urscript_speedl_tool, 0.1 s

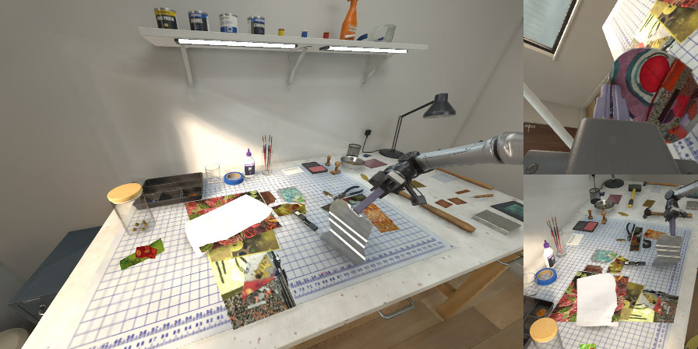R 261 315 365, -81 36 -46, 8 84 53, 1. Camera 530, 0 49 87, 100 0 0

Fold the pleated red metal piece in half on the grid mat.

speedl(in_tool([0.020, 0.012, -0.086, 0.71, 0.26, 0.05]), a=5)
rq_move(247)
